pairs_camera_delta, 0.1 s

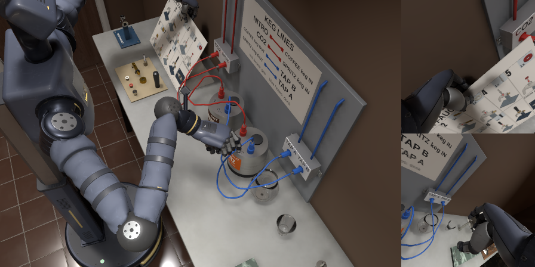R 71 48 1044, 28 64 71, 95 -5 -32, 41, tips 15 8 124, 15 85 125, 6 44 74, -10 40 66, -21 39 60. L -57 -525 1653, -15 61 78, -94 15 -30, 0, tips 15 -39 124, 20 -53 124, 3 -51 125, -13 -51 122, -27 -57 109. Base. Camera 2180, 0 -57 -82

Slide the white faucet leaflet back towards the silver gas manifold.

R: position x=+0 y=+0 z=+0 grip=-1 thumb thumb_x=+0 thumb_y=+0 thumb_z=+0 index index_x=+0 index_y=-1 index_z=+0 middle middle_x=+0 middle_y=+0 middle_z=+0 ring ring_x=+0 ring_y=+0 ring_z=+0 little little_x=+0 little_y=+0 little_z=+0 | L: position x=+6 y=+17 z=-13 rotation rx=+0.0 ry=+1.8 rz=+1.8 thumb thumb_x=+2 thumb_y=-20 thumb_z=-8 index index_x=-1 index_y=+10 index_z=-4 middle middle_x=+1 middle_y=+7 middle_z=-4 ring ring_x=+1 ring_y=+5 ring_z=-2 little little_x=+0 little_y=-1 little_z=+0
